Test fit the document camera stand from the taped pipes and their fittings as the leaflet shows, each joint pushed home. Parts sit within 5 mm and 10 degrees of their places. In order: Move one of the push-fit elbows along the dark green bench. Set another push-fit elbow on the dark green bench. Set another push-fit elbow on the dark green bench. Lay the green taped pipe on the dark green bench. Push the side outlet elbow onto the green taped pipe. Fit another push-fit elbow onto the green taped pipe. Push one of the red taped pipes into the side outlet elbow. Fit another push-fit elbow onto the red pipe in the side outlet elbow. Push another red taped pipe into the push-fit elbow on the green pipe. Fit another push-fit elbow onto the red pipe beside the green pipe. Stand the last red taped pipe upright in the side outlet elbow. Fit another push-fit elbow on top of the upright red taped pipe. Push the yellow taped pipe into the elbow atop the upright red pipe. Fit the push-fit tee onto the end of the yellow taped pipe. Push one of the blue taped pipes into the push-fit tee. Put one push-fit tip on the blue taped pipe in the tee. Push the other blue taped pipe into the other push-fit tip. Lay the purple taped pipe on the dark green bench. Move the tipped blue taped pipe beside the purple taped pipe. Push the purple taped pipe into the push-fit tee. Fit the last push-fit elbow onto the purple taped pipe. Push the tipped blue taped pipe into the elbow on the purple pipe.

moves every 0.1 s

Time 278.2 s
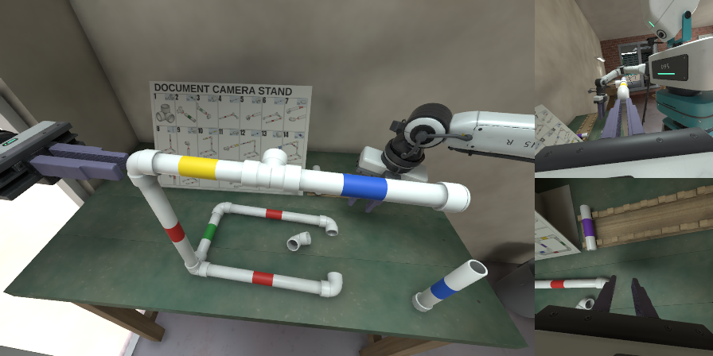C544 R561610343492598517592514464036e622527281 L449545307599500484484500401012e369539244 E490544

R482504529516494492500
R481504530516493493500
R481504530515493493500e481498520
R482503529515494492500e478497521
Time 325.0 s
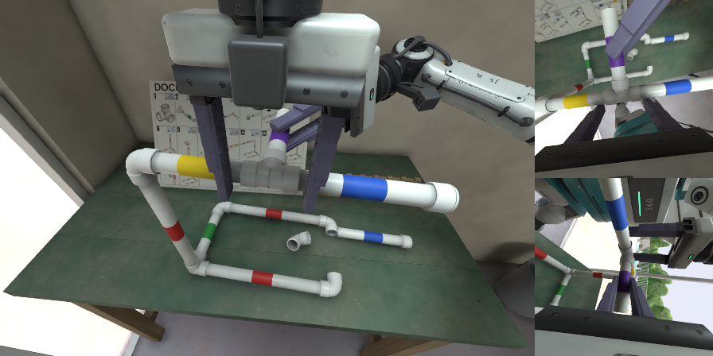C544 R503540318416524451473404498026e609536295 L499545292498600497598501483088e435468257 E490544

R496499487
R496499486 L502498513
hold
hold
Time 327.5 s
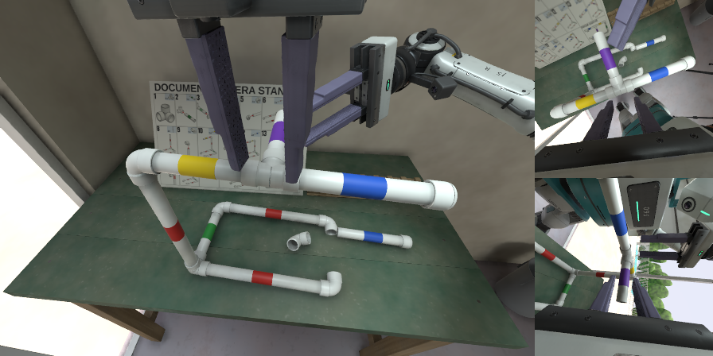C544 R513539322418525449472404500040e609535295 L499532292510599505591493460048e426467253 E490544

R520523502494502489500 L500496500504517494460
R517533497493503487500 L500496500504516494469
R516536495492503486500 L500496501504516494500
R515537495492503485500 L500497500504516494500
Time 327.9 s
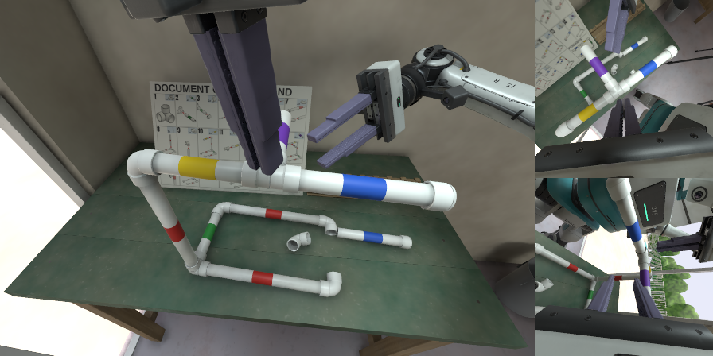C544 R521552322421534449455412511046e613536292 L499531292521598508577489437000e417471255 E490544

R512537497492503484500e504499496 L499497500504516495500
R508537498492503484500e499499501 L500497499504516495500
R504536501492503485500e494501506 L500498499504516494500
R501537503492503485500e491503508 L500499500504516494500
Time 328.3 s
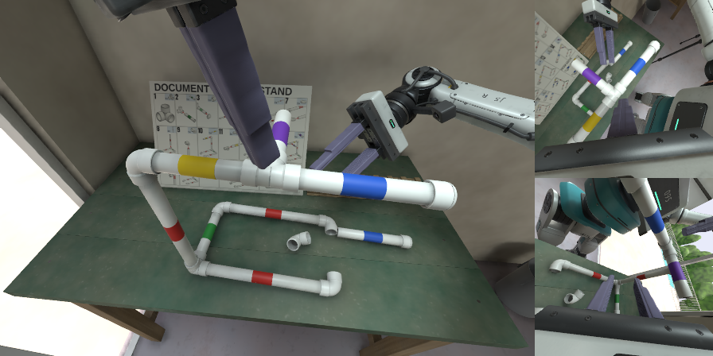C544 R525568321428546448436427525046e612536292 L499529291531595508558488419000e410475256 E490544

R497537506492504484500e487504511 L501501500504517494500
R495537507492504484500e484503513 L501503499504517494500
R494536507492503485500e481504514 L501505499504516494500
R495536507492503485500e478504516 L501506499504516494500
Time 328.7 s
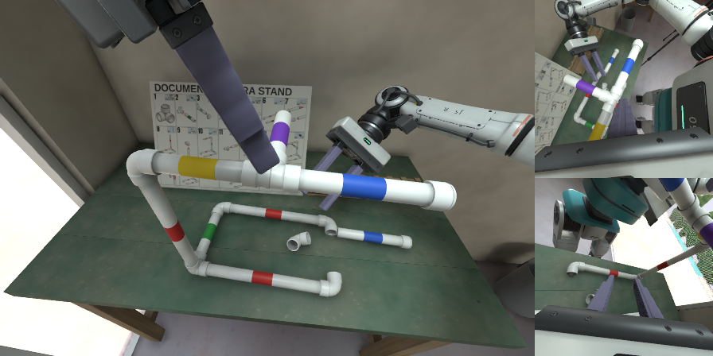C544 R523585324437555445423448537046e605539298 L499530291541591504534489407000e403482260 E490544

R496536506492504485500 L501506499504516494500
R496535506492504485500 L501506499504516494500
R497535505492503485500 L502507498504517494500
R498536504493503484500 L501507499504517494500
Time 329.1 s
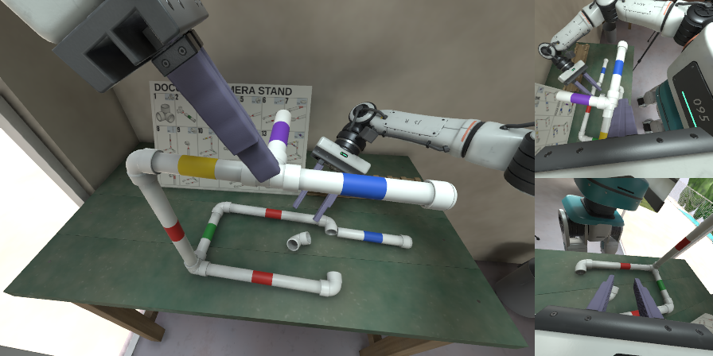C544 R521601326447560440416472546046e594542304 L500533290550587498508493401000e398490264 E490544

R499536504493504484500 L501507499503516495500
R499534504493504485500 L501508498503515495500
R500527503494503489500 L501513499503511496500e494514505
R499518502496502492500 L500517499502508497500e494511503
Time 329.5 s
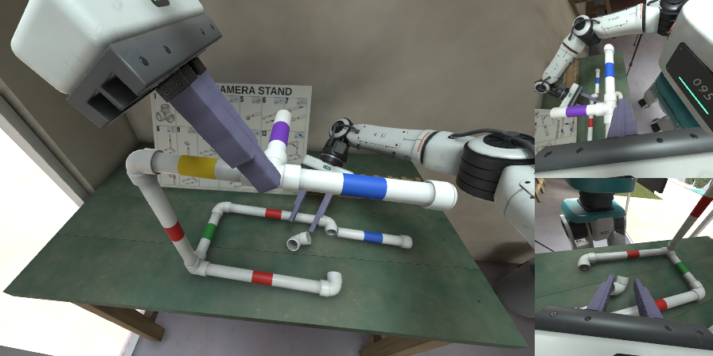C544 R521615328457564436415496552046e582547308 L500537290555583491486499401000e396497267 E490544

R500509501 L501517499
R500503500500500499500 L500516500500501499500
L500509500
hold
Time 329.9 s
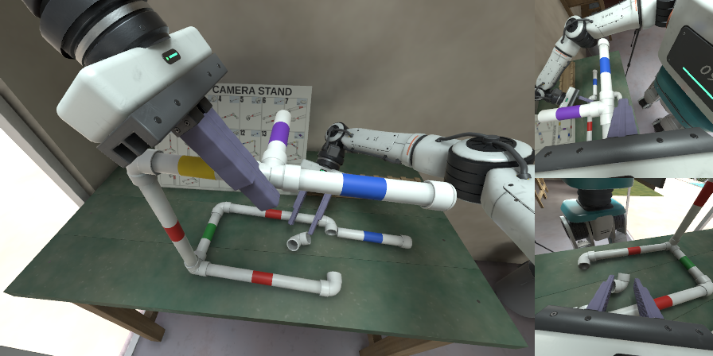C544 R521618328460564435415500553046e580548309 L500544290556582489482500402000e394501268 E490544

L500500500
hold
hold
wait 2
R499500500502500499500
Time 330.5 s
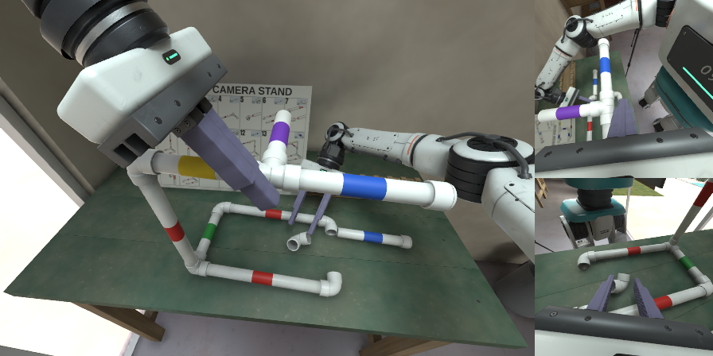C544 R521618328460564435415500553046e580548309 L500544290556582490482500402000e394501268 E490544

R499500499504500497500
R499499497507500495500
R498499496510500493500
R498498496512500492500e516477497
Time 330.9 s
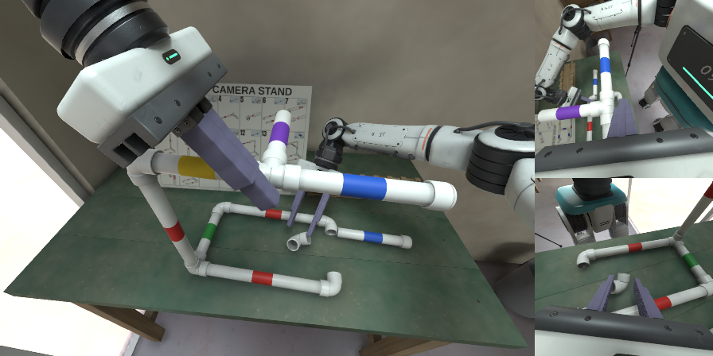C544 R520617327466575444415501553046e585543308 L500544290556582490482500402000e394501268 E490544

R497497496514500492500e513475498
R497497496514500492500
R497499495513500492500
R496506493510500494500
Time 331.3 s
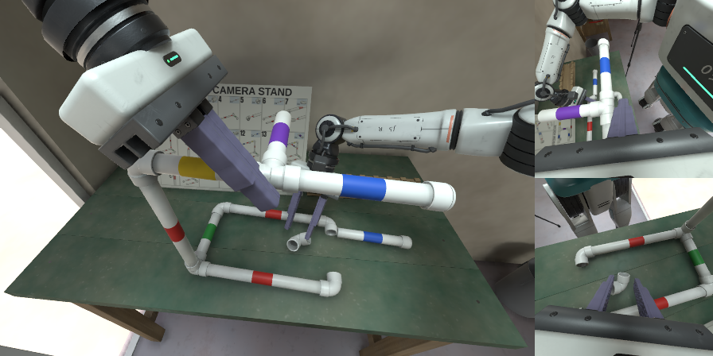C544 R518617325476589461415500553046e590533307 L500544290556582490482500402000e394501268 E490544

R495514492507500496500
R495520491
R495523491
R496518493500500500500
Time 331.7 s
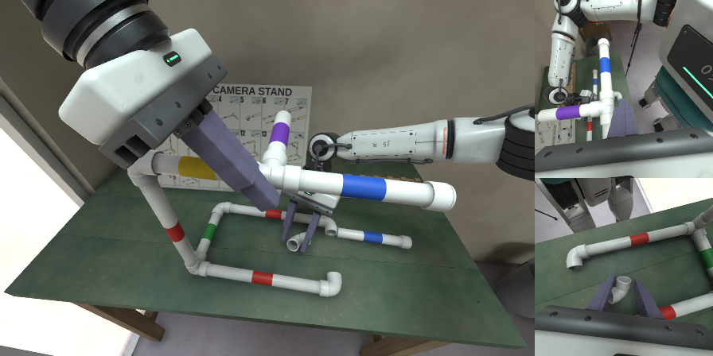C544 R516626321478591465415500553046e590535307 L500544290556582490482500402000e394501268 E490544

R497510496
hold
hold
R500500501500500500460
R500500500500500500460
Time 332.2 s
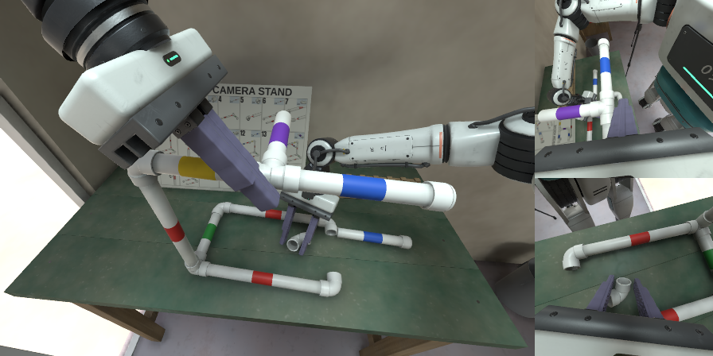C544 R516628320478591465415500553046e589536307 L500544290556582490482500402000e394501268 E490544

R500500500500500500460
hold
hold
R500500500500500500490
R500499500500500500490
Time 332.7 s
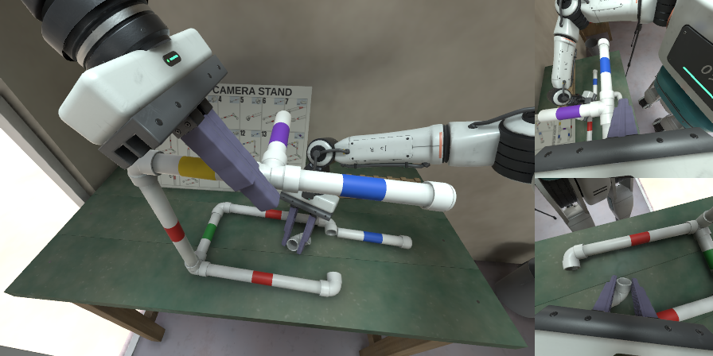C544 R516628320478591465415500553033e589536307 L500544290556582490482500402000e394501268 E490544

R500494500500500500490
R500486500
R501475501501500500500
R502465503502499501500e508480496
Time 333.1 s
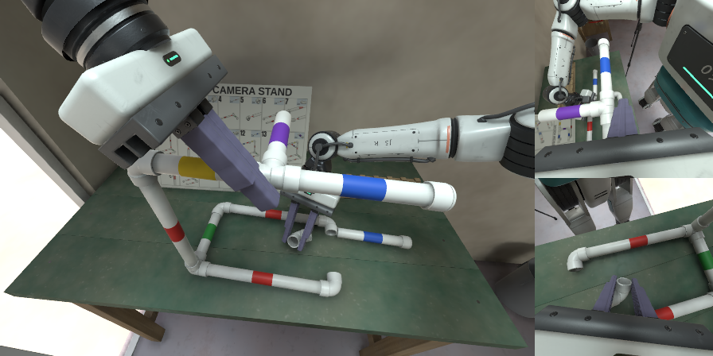C544 R516621320478591466415500553033e591533307 L500544290556582490482500402000e394501268 E490544

R506457509505498503500e514475492
R510454513508498504500
R511451516510498505500
R512451518510497506500
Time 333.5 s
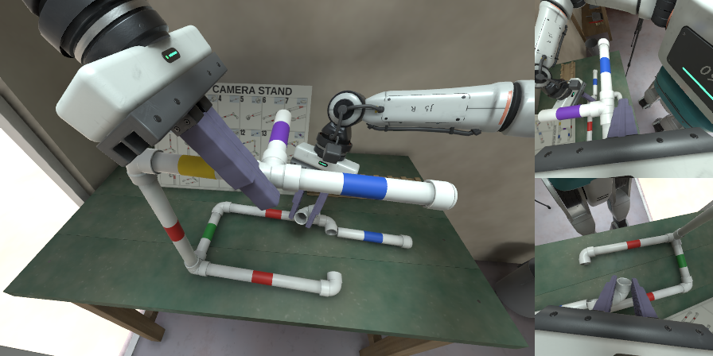C544 R520601326473593476414488550033e599522301 L500544290556582490482500402000e394501268 E490544

R510450519511496506500
R507449518512497506500e517483484 L500500500
R503449517514497507500e515483484
R498448516514496508500
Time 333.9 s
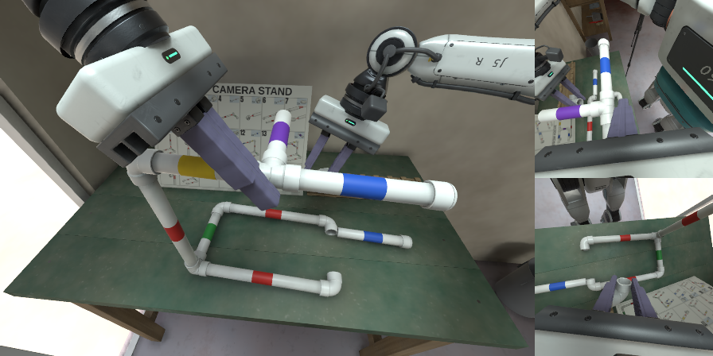C544 R523578334465593493414471542033e607515294 L500544290556582490482500402000e394501268 E490544

R492449516515496508500
R487451515516496508500
R481455512516496508500
R476458510516496509500e501490495
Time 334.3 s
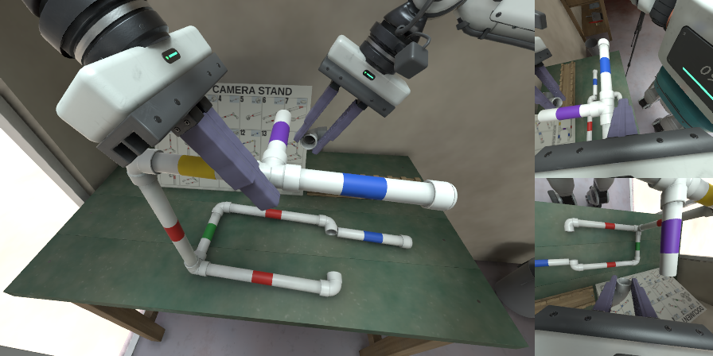C544 R518556340454588512416452527033e610511290 L500544290556582490482500402000e394501268 E490544

R472462507516496509500e499489496
R472468503515497508500
R479480495510498505500
R488490488504499503500
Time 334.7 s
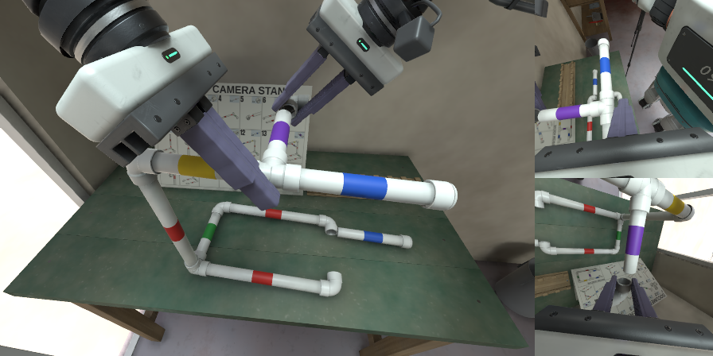C544 R507542341444578527421440511033e609507289 L500544290556582490482500402000e394501268 E490544

R495497491
hold
R500501500500500500500
hold
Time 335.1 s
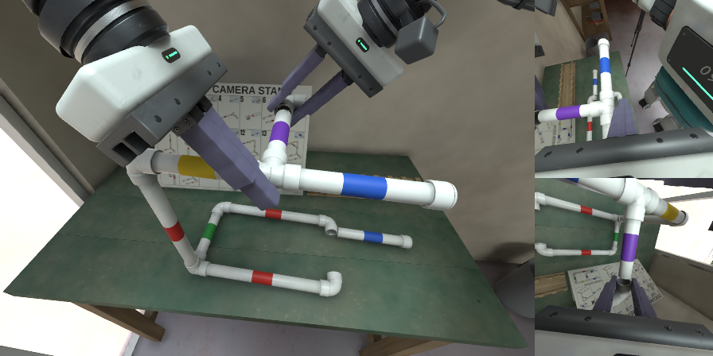C544 R505541339443577528422438510033e610507288 L500544290556582490482500402000e394501268 E490544

hold
hold
R501500500
hold
hold
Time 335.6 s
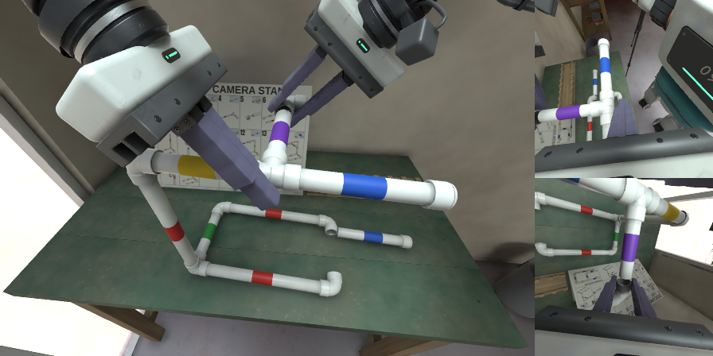C544 R505542339443577528422438511033e610507288 L500544290556582490482500402000e394501268 E490544

hold
R500499497 L501501502500499501500
R499499494 L501501505501498501500
R499499492501499500500
R499500491
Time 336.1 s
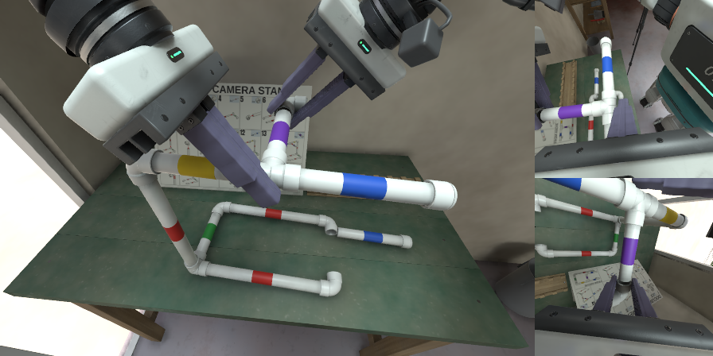C544 R505541336443577528422438510033e610507288 L501544291556583491484500401000e395500268 E490544

R499500491500500501500
R499500492
R499500494
R499500495
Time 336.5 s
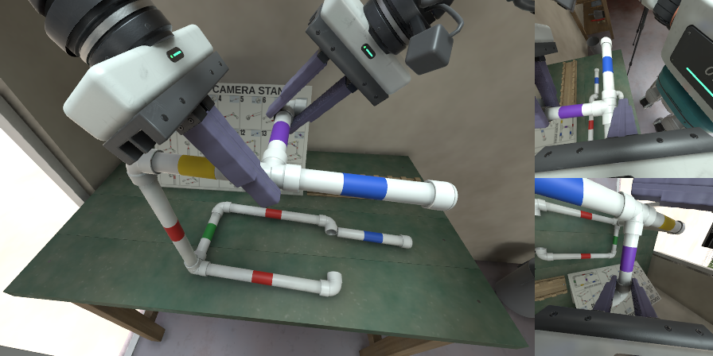C544 R505541333442577528422438510033e612508287 L501544291556583491484500401000e395500268 E490544

hold
hold
hold
hold
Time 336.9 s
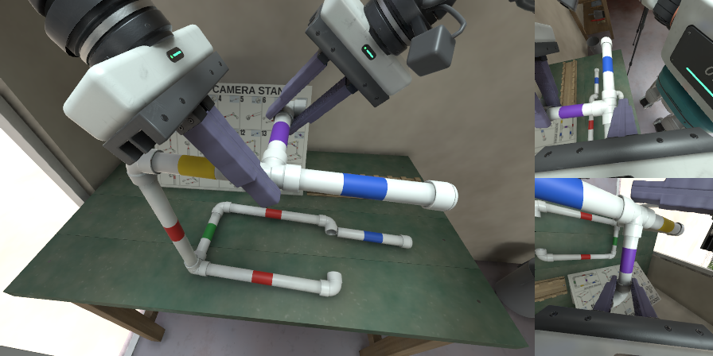C544 R504541332442577528422438510033e612508287 L501544291556583491484500401000e395500268 E490544

hold
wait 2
R500500500500500500521
hold
hold
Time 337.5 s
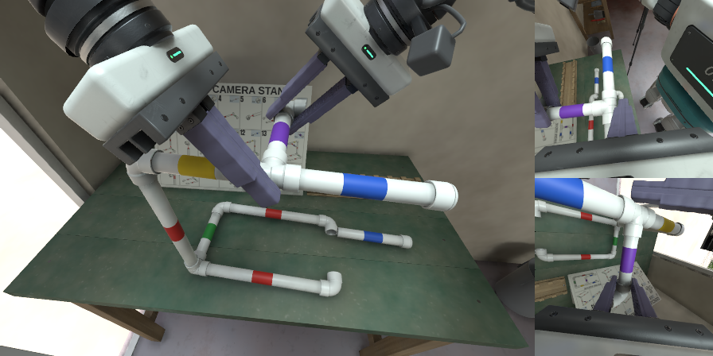C544 R504542332442577528422438510033e612508287 L501544291556583491484500401000e395500268 E490544

hold
hold
hold
R502498499
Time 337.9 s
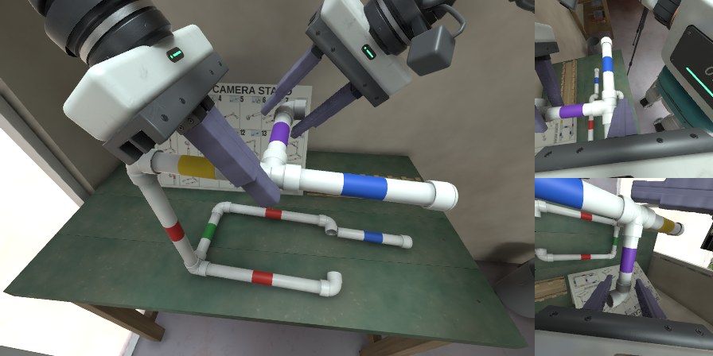C544 R505541332442577528422438510054e612508287 L501544291556583491484500401000e395500268 E490544

R504494498
R509488496
R515482494
R519481493499502499500
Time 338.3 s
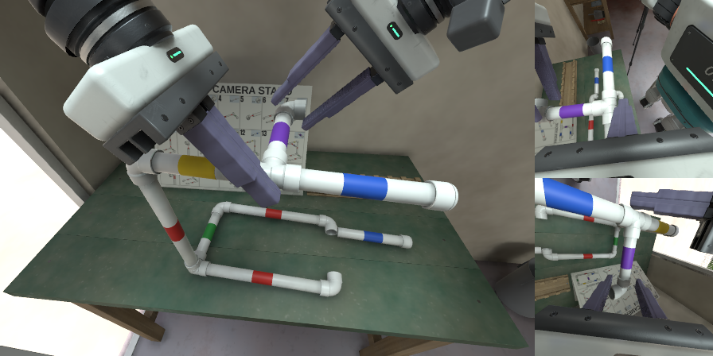C544 R510535330442577528422438510054e614507284 L501544291556583491484500401000e395500268 E490544

R521486494498505498500
R523495496497509496494e507495489
R524505499496513495500e506495490
R525510500495515494500e505497492
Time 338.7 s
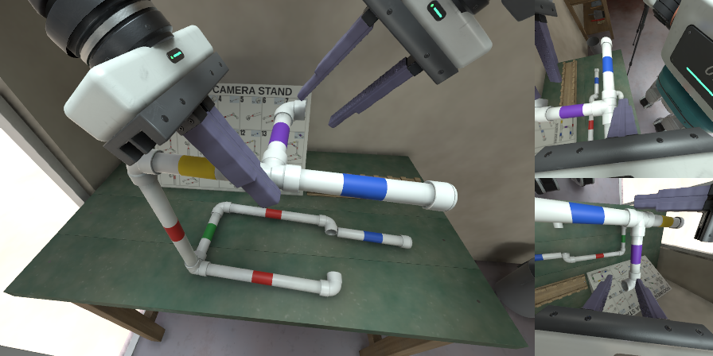C544 R520535329452581532422443526054e617506280 L501544291556583491484500401000e395500268 E490544

R526511500495516494500e503497494
R526512501495516494500e503498495
R526513501495516494500e502498496
R526514500495516494500
